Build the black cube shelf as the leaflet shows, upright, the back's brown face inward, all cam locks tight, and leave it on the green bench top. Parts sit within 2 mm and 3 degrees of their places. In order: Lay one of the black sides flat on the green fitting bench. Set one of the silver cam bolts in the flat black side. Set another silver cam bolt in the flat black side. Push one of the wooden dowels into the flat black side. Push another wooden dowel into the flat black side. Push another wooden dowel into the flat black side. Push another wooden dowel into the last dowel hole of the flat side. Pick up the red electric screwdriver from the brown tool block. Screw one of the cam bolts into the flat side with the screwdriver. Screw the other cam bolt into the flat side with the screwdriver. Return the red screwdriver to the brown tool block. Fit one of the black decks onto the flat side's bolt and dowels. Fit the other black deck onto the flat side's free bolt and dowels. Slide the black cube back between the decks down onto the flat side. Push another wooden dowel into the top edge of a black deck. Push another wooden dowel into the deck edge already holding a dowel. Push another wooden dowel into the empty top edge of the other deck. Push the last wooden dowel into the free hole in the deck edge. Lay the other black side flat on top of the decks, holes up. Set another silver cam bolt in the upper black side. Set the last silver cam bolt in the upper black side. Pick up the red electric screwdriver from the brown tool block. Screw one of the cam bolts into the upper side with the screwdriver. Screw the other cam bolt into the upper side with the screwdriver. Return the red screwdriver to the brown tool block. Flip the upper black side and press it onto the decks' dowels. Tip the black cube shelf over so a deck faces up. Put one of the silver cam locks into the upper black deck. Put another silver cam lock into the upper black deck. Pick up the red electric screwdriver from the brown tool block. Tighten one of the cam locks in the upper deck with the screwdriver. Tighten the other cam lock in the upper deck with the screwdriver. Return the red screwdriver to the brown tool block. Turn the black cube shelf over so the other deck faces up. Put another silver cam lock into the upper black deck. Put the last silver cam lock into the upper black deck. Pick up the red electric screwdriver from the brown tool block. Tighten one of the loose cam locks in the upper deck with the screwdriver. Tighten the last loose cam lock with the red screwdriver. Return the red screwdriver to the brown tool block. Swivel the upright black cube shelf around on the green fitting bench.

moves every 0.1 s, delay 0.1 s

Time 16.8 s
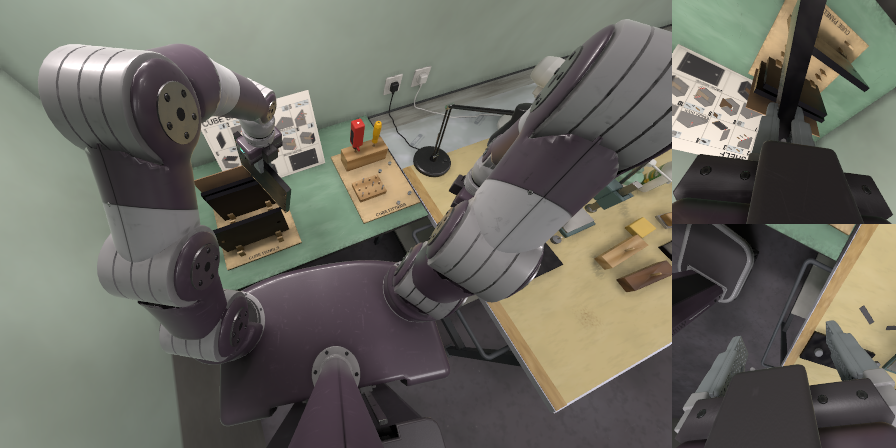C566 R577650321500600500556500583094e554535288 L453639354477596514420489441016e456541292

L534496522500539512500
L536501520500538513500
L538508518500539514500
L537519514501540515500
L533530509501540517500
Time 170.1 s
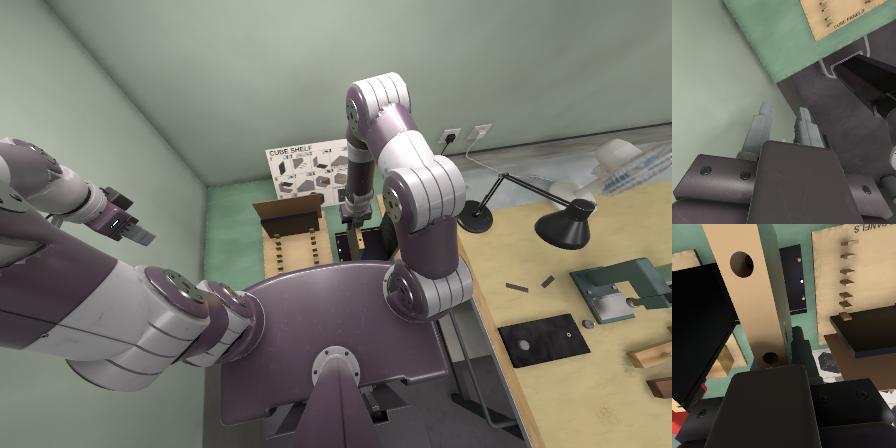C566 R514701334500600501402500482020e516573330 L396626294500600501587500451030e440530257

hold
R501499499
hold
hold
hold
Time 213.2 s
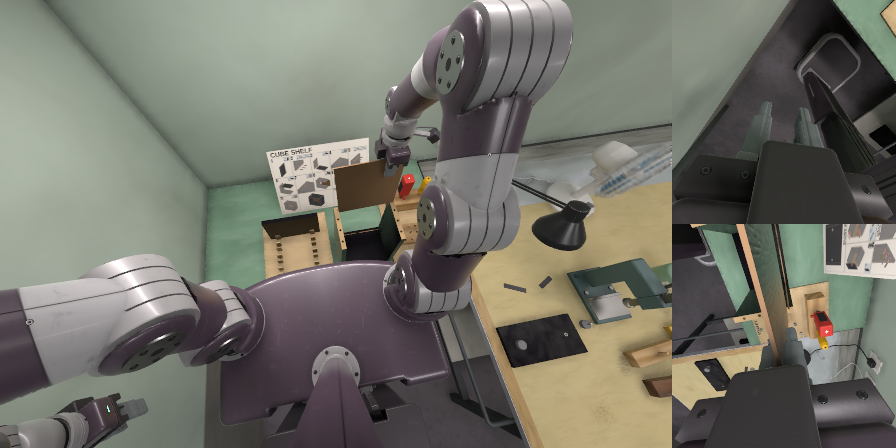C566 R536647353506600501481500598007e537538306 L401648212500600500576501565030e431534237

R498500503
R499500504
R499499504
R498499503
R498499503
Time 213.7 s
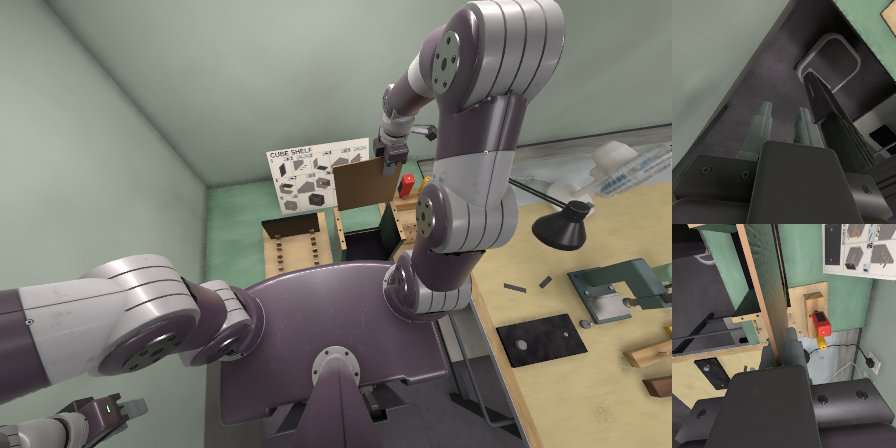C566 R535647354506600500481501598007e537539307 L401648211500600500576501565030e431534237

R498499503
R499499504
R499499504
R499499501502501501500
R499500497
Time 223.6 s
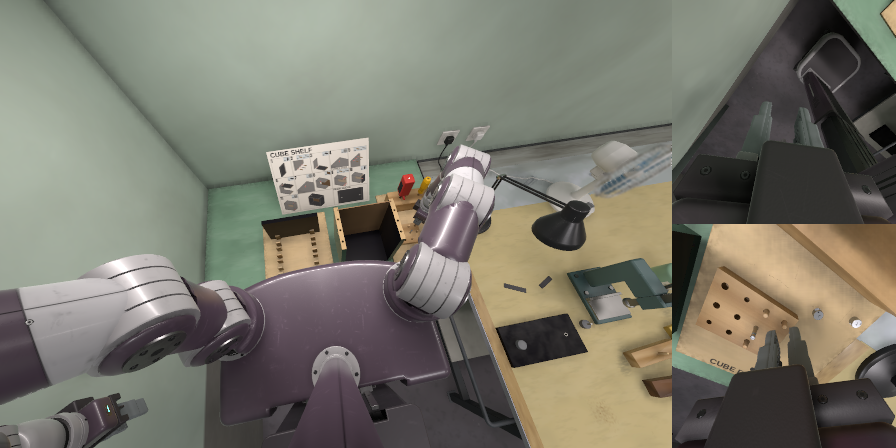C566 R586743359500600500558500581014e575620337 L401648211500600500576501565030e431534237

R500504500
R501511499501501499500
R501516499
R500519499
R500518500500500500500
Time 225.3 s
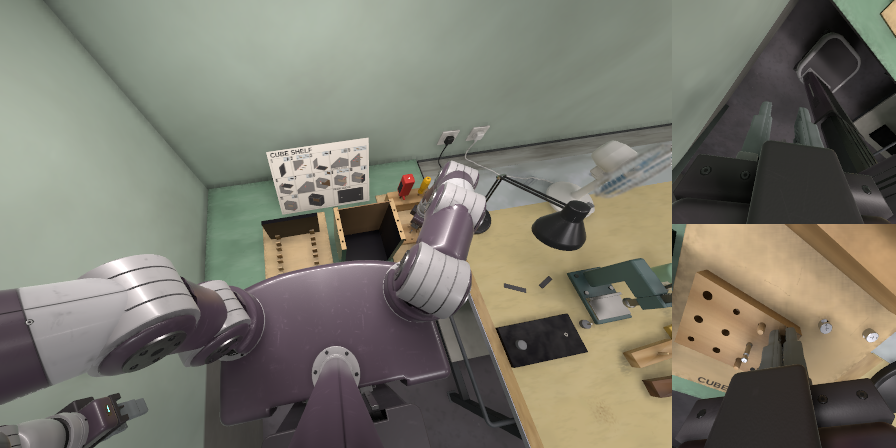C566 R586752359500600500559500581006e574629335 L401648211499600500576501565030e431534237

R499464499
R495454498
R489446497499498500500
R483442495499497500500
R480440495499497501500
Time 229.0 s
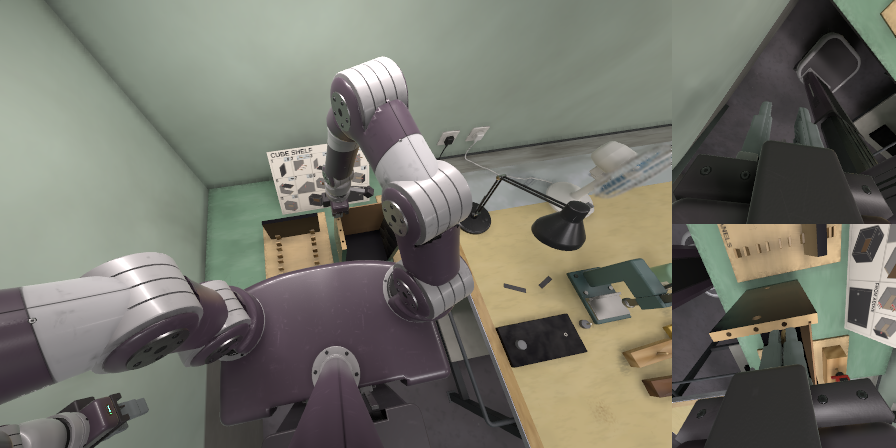C566 R501687338500600500481500598006e511563322 L402649212500600500576500565030e432534237

R503516501
R503514501
R502509500
R501504500
hold
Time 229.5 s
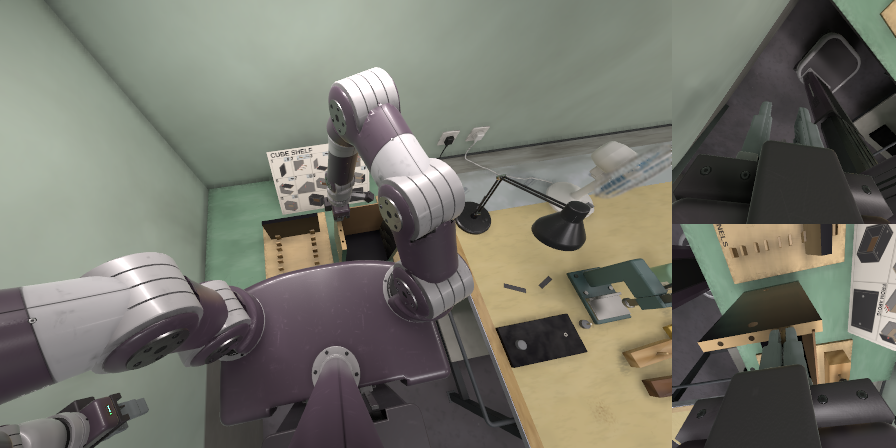C566 R501693338500600500481500598006e510568325 L402649211500600500576500565030e432534237

R501500500
hold
hold
R501502500
R501504500
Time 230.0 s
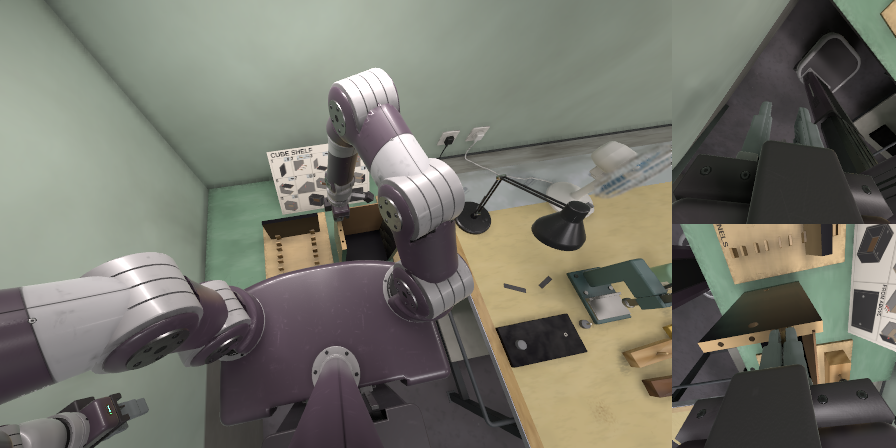C566 R501693338500600500481500598006e510568325 L402649211500600500576500565030e432534237

R501504500
R501503500500500500513
hold
hold
hold
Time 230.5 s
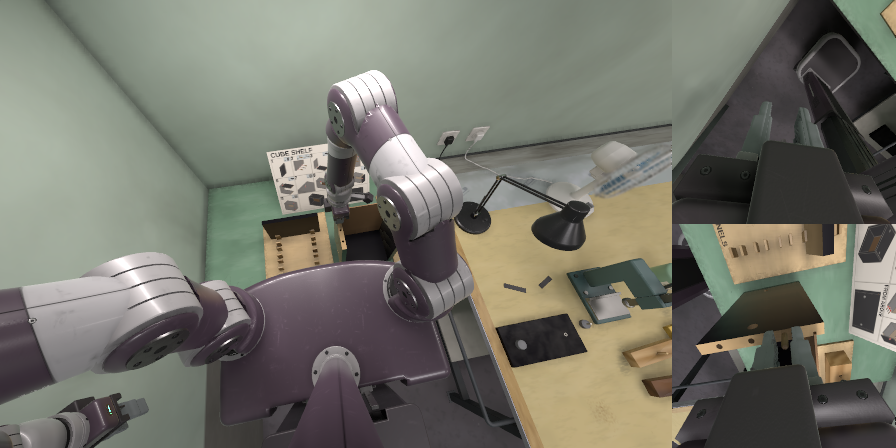C566 R501694338500600500481500598019e509569325 L402649211500600500576500565030e432534237

hold
R501494499
R501489499
R501487500
R501488501
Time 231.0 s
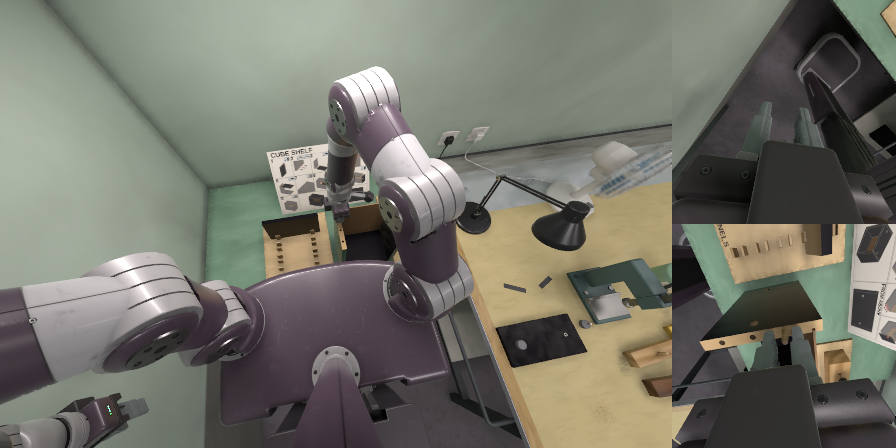C566 R501691338500600500481500598019e510566323 L402649211500600500576500565030e432534237

R501492500
hold
hold
R501500500500500500481
hold
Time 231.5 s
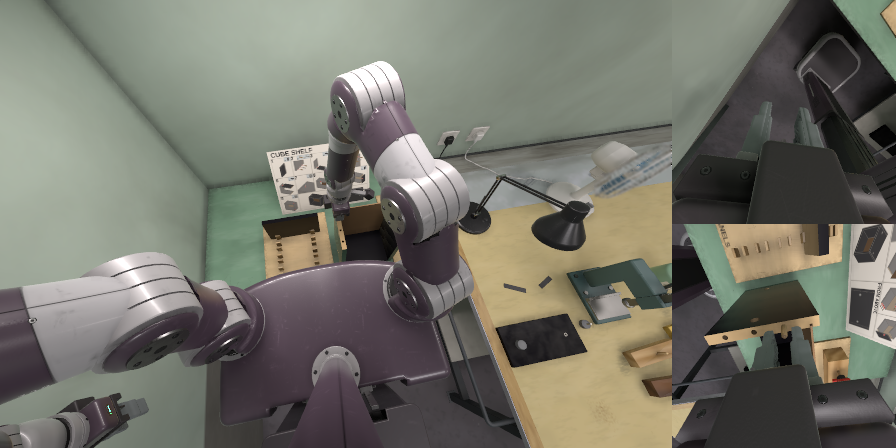C566 R501689338500600500481500598002e511564323 L402649211500600500576500565030e432534237

hold
hold
R501501500
R501505500
R501510500
R501512500
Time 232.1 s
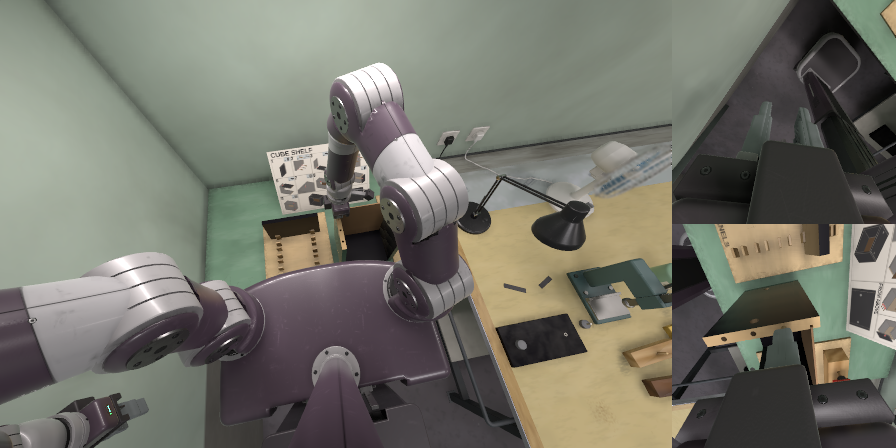C566 R501691339500600500481500598000e510566324 L402649212500600500576500565030e432534237

R501513500
R502515500
R502516500
R502517500
R502518500
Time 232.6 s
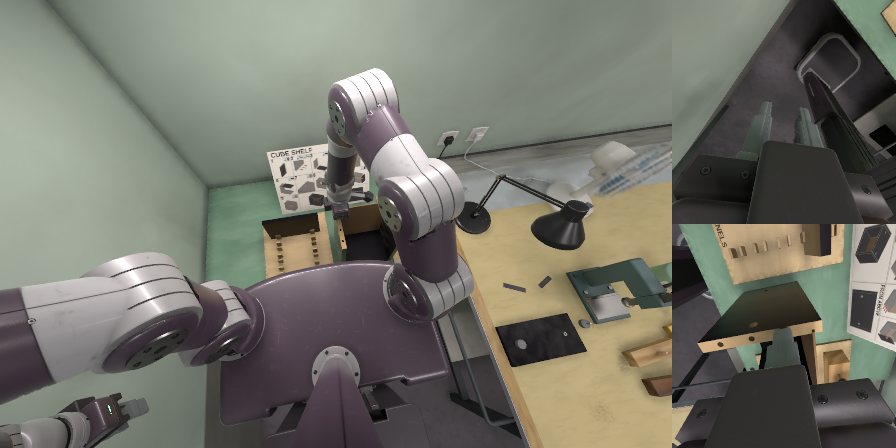C566 R501693340500600501481499598000e509568326 L402649212500600500576500565030e432534238

R502517500
hold
hold
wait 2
R502507500
R503498500
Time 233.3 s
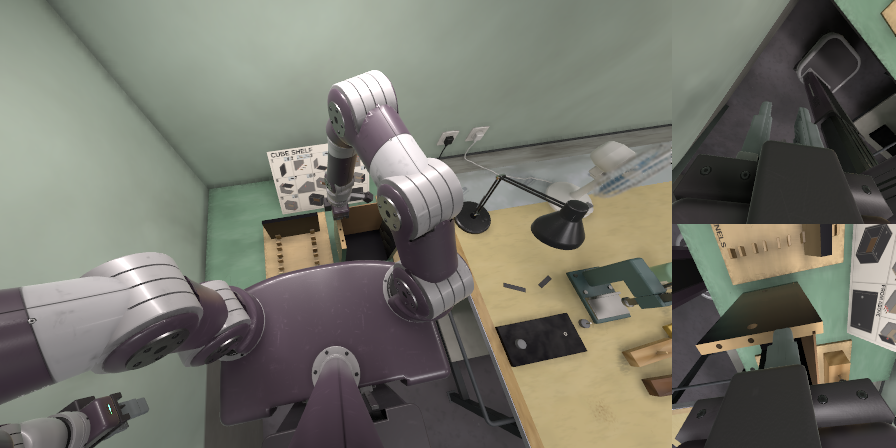C566 R501694340500600501481499598000e509569326 L402649212500600500576500565030e432534238

R509482501499502500500
R518467504500505501500
R534465507500511501500
R550472509500517500514
R559481512500520499500
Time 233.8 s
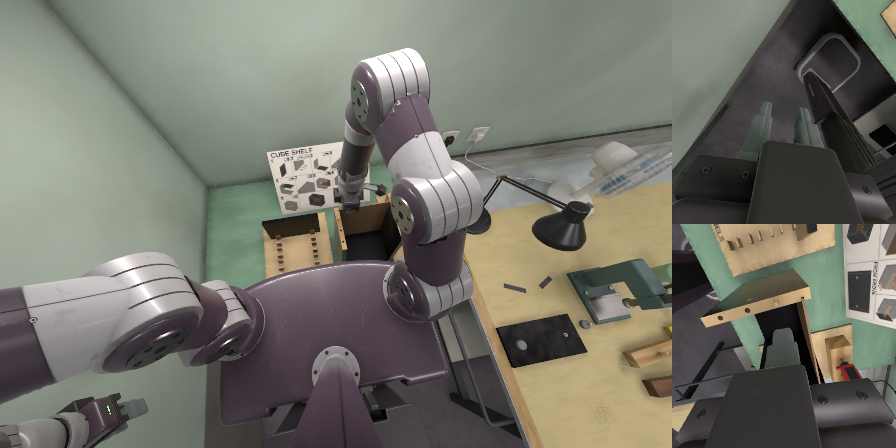C566 R514681342499600501496499600002e522557322 L402649212500600500576500565030e432534237

R562488515499521499500
R563493516499522499500
R562498516500521499500
R561506514500520499500
R560514513500519499500
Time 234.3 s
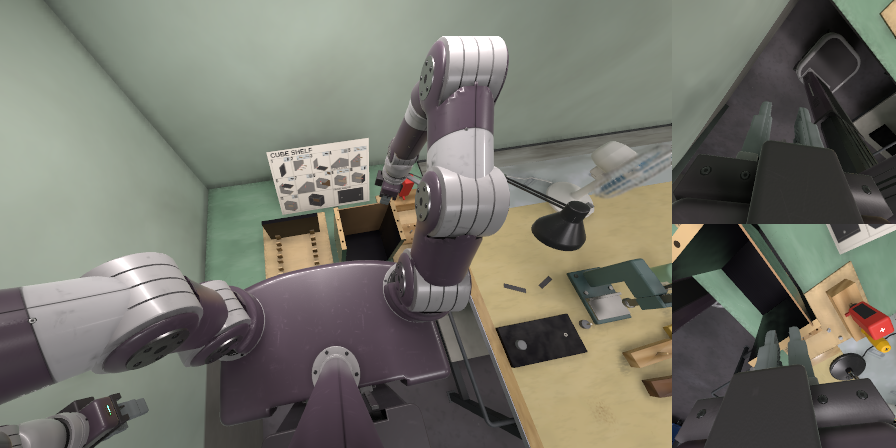C566 R545679349499600500533500594014e545556324 L402649211500600500576500565030e432534237

R554526511500516499500
R546538510501512499500
R535549508501509498500
R527555506500506498500
R521558505500505499500
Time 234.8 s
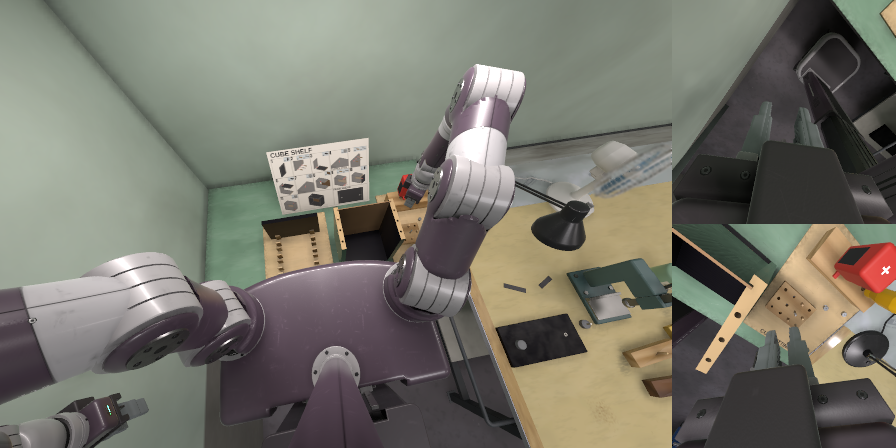C566 R566700354499600500552501586014e561576334 L401649211500600500576500565030e431534237

R519558505501504499500
R519558504501503499500
R519558503501503499500
R518555504502503499500
R516550504502503499500
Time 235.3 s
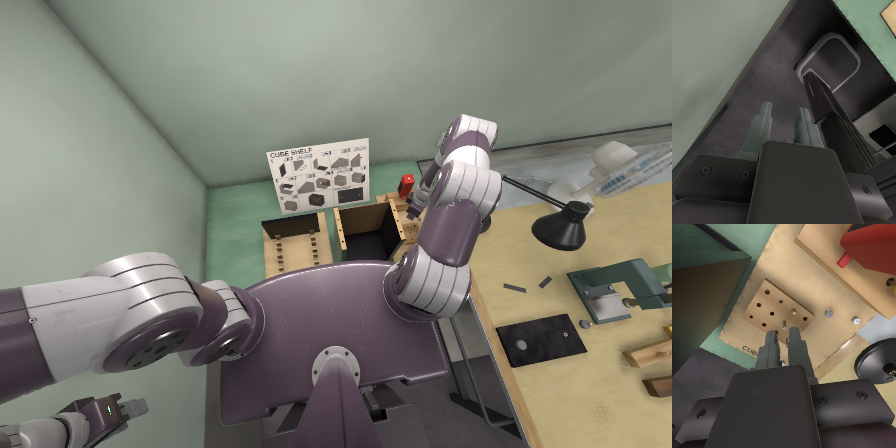C566 R576730357499600500557501582014e569606339 L401649211500600500576501565030e431534237

R512538502
R508524501501502499500
R503510501
hold
R500499500
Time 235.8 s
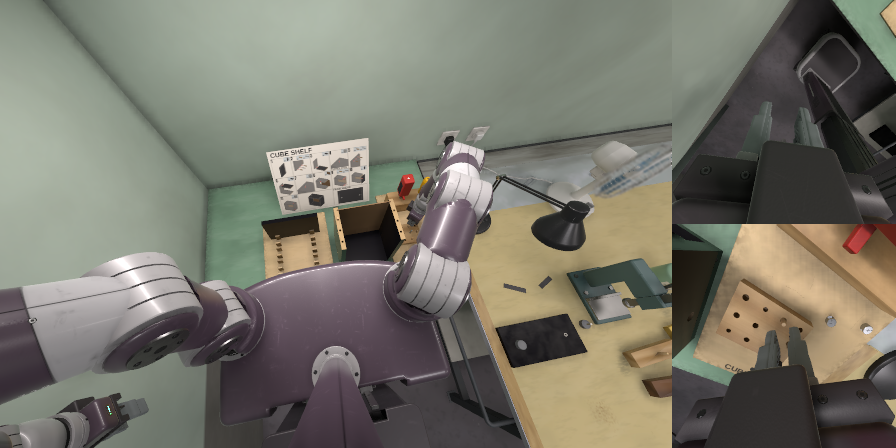C566 R579742358500600500559500581014e571618338 L401649211499600500576501565030e431534237

hold
R500500500500501500500
R500502500500506500500
R500505500500514500500e501505503 Le500501500
R499510500500524500500
R498515500500529500500
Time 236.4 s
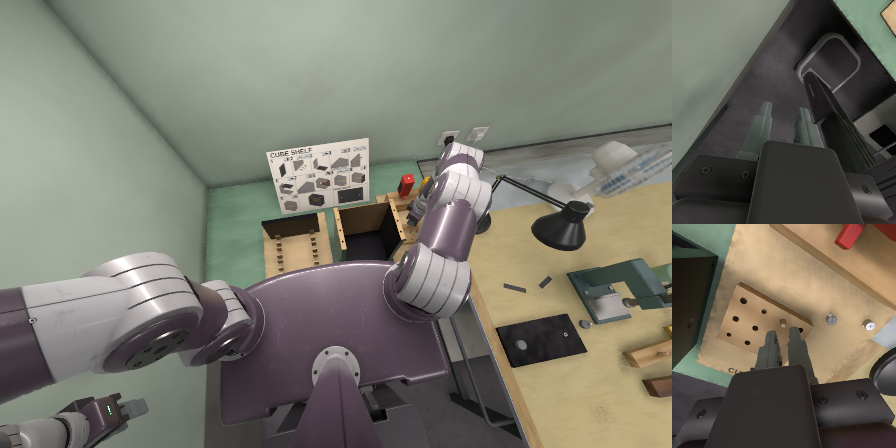C566 R579743358500600500570500571014e571620339 L401648211499600500576501565030e431534237

R499517500500520500500
R499517499500508500500
R500516499
R500513500
R500507500
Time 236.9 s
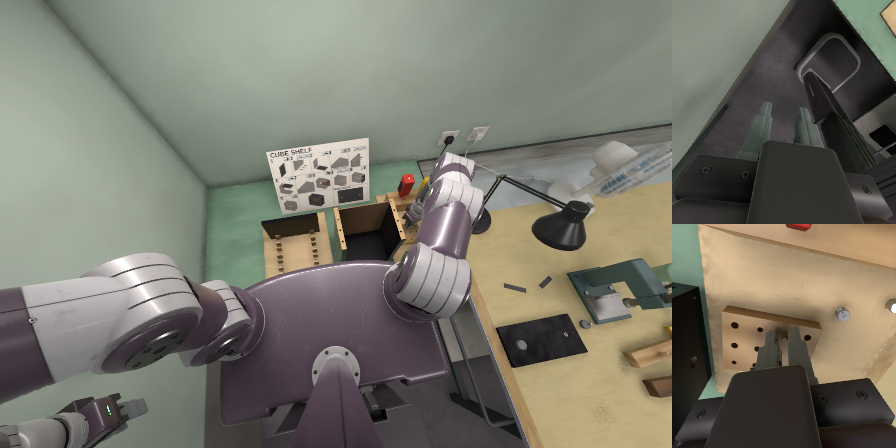C566 R579752358500600500585500553014e570630337 L401648211500600500576501565030e431534237

hold
hold
R500499499500500500486
hold
hold
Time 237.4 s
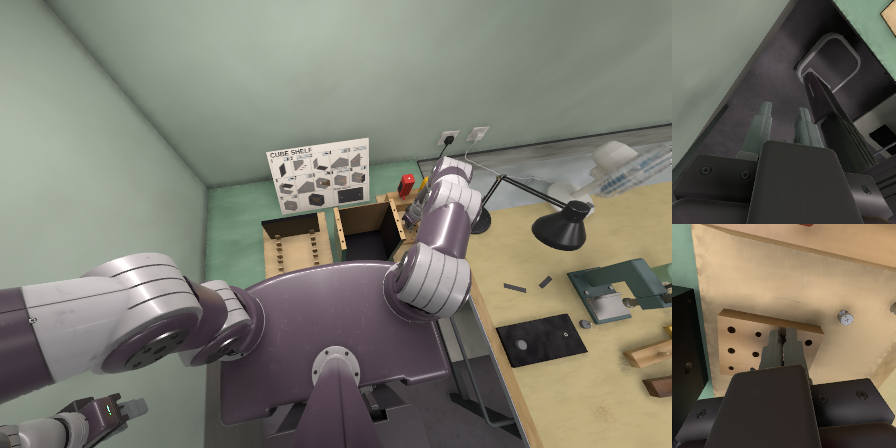C566 R579754358500600500585500553006e570630337 L401648211500600500576501565030e432534237

hold
R499498500
R499492500
R500483500
R500471499
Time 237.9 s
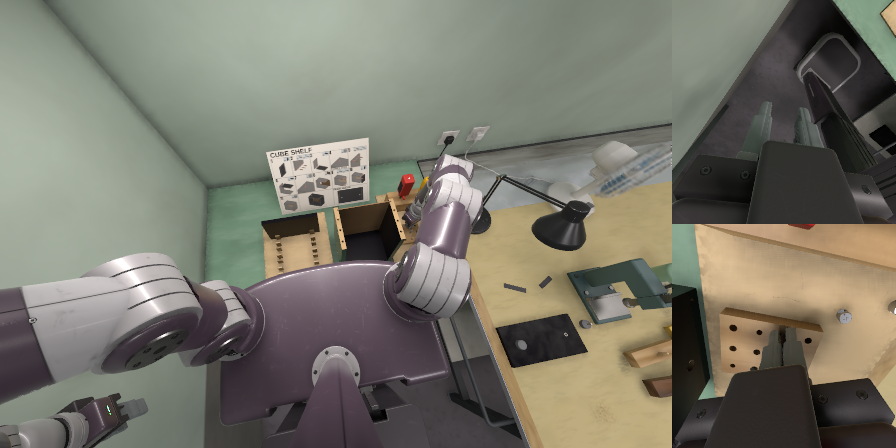C566 R579750358500600500585500553006e571626338 L401648211499600500576501565030e431534237

R499460499
R494451496500499500500
R489446494499497500500
R484443491499495501500
R482441490499495501500
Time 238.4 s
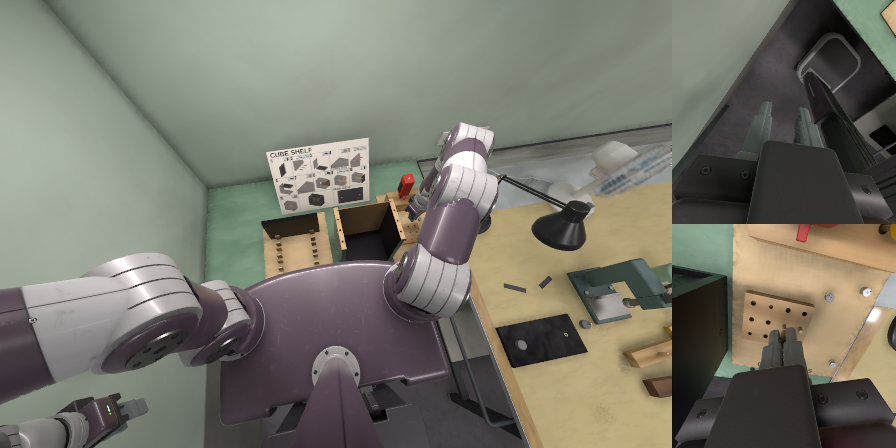C566 R575725356501600501583499556006e569600339 L401648211499600500576501565030e431534237

R482441490499494501500
R482441490499494500500
R482441489499493500500
R480442489499492501500
R475446486498490501500
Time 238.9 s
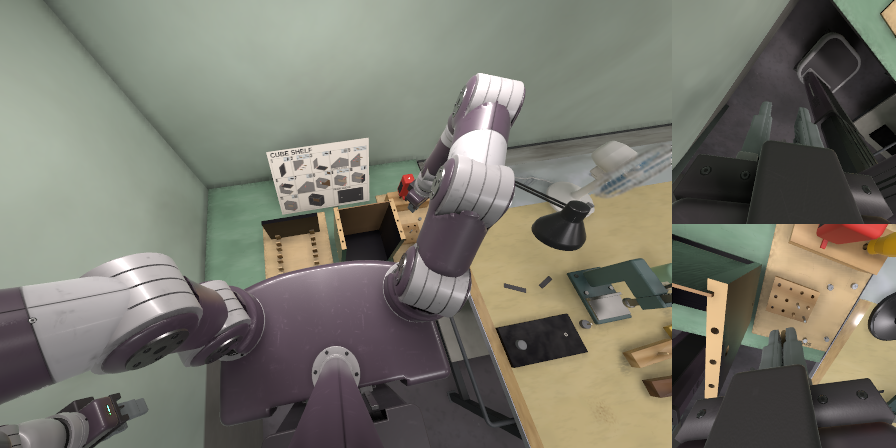C566 R566694351501600502576499565006e560569331 L401648211499600500576501565030e432534237

R468451483498488500500
R460461478499485500500
R454472475499482501500
R453485475499481501500
R455494477499480501500
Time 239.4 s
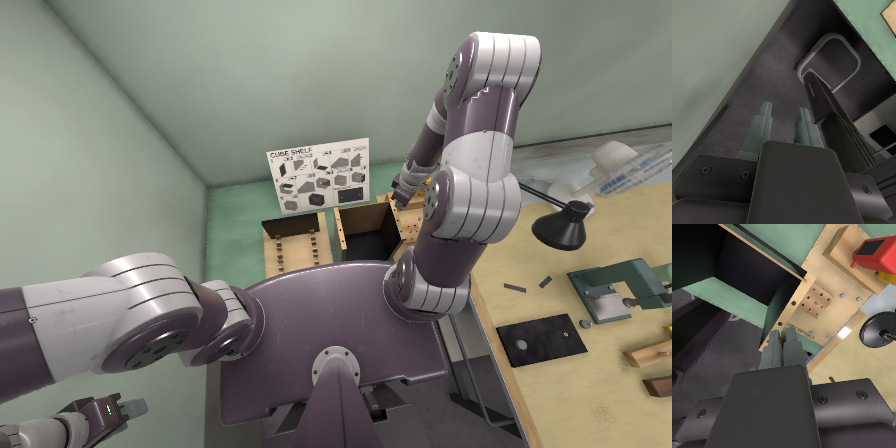C566 R546676340501600501555499584006e544551320 L402648212499600500576501565030e432534237

R454501476499477501500
R450504473499474501500
R446508472499471501500e455503500 Le500501500
R446512471499471501500e449507504 Le500502500
R449515473500472500500
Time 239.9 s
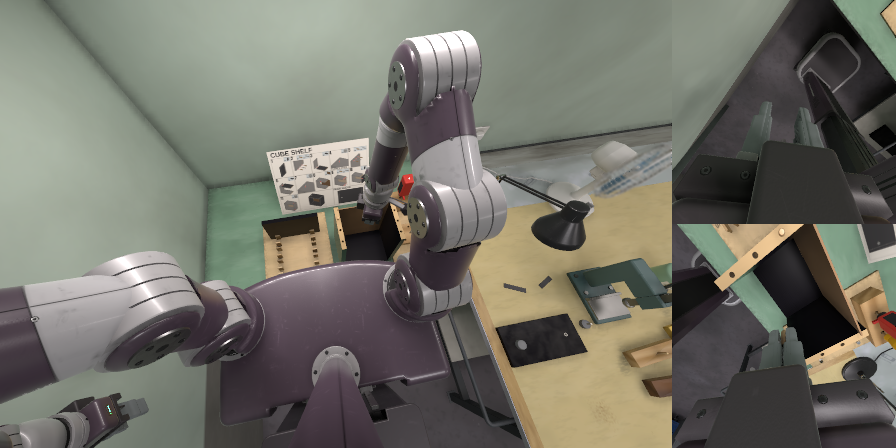C566 R520679325500600500511500599006e523553318 L401649212500600500576500565030e432535237

R456515477501474500500
R469512483500481501500
R481507490500488501500
R492503496500494501500
R499501499
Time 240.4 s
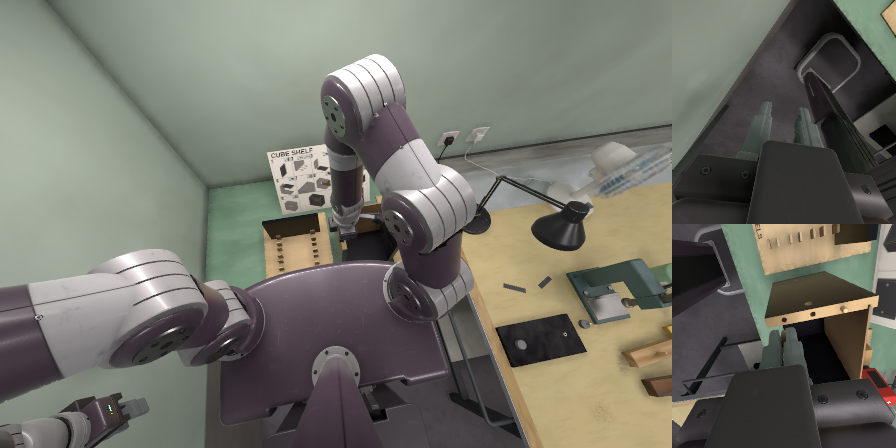C566 R505685318500600501481499598006e508558315 L402649212500600500576500565030e433535237

hold
hold
R500505501
R500511501
R501516501
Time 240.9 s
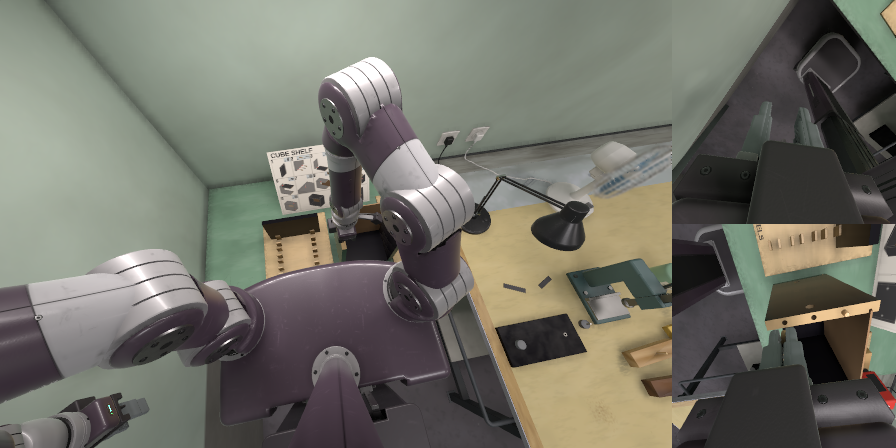C566 R505687318500600500481500598006e506560316 L402649212500600500576500565030e432535237

R501519502
R501515502
R501509501
R501504500
R500502501500501500500
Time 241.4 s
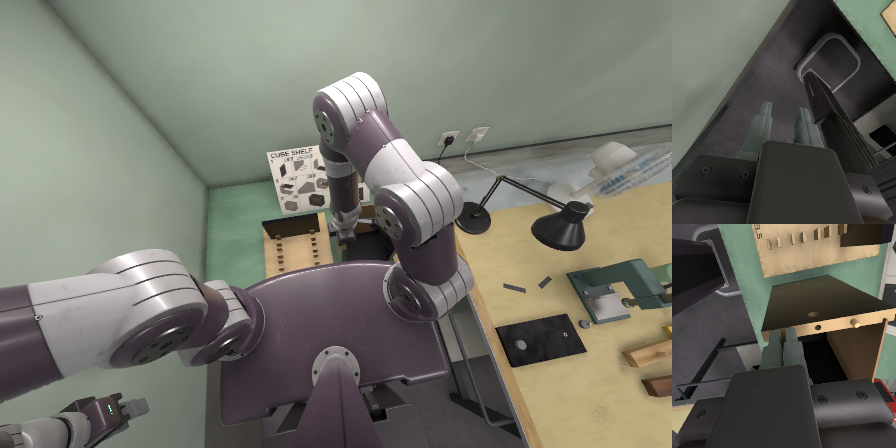C566 R505693318500600500481500598006e504566320 L402649212500600500576500565030e432535237

R501501501
hold
hold
hold
R500503501
R500505501
